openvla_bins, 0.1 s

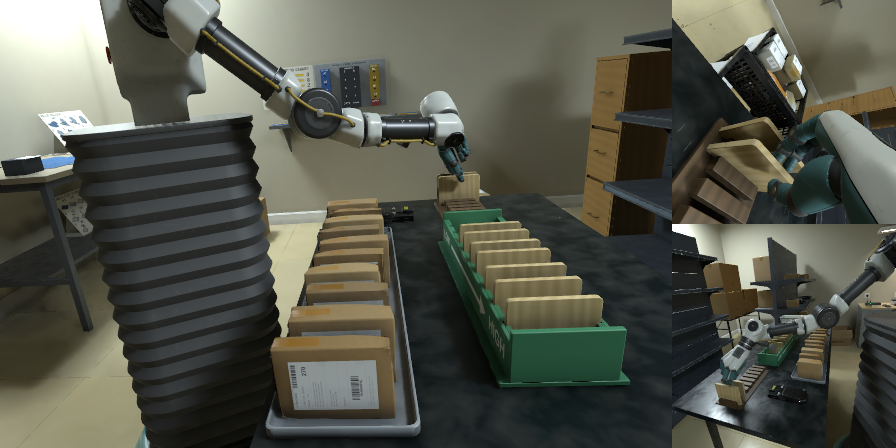R 325 -128 1122, 49 82 28, 8 -37 93, 14, tips 15 33 124, 24 61 126, 6 61 125, -10 40 66, -21 39 60. Base. Camera 1093, -9 -95 -31

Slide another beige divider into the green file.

128 128 128 128 128 128 12 128 128 128 128 128 128 128 128 128 128 128 128 128 128 128 128 128 128
